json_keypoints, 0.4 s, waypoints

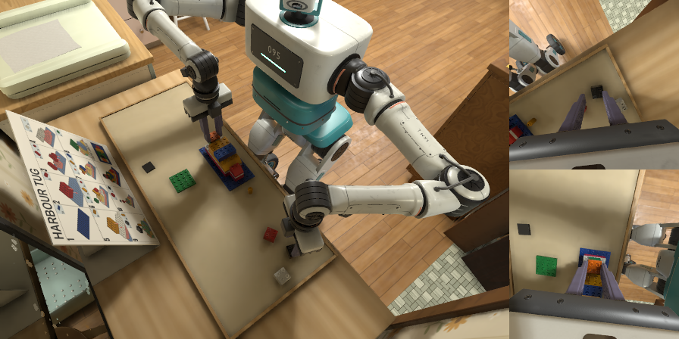R 347 -39 92, 0 0 -100, -100 8 0, 31. L 384 372 64, -1 -1 -100, 42 91 -1, 42. Base. Camera 638 489 816, -36 -40 -84, -77 64 2
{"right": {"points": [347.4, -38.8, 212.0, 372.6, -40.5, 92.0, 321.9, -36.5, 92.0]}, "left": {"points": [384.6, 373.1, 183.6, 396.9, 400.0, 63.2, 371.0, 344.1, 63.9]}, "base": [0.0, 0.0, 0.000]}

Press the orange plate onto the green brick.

{"right": {"points": [347.2, -38.6, 204.3, 357.6, -39.4, 84.3, 337.1, -37.8, 84.3]}, "left": {"points": [384.4, 380.7, 174.1, 396.1, 408.5, 53.9, 371.9, 351.9, 54.2]}, "base": [-0.1, 0.0, 0.000]}
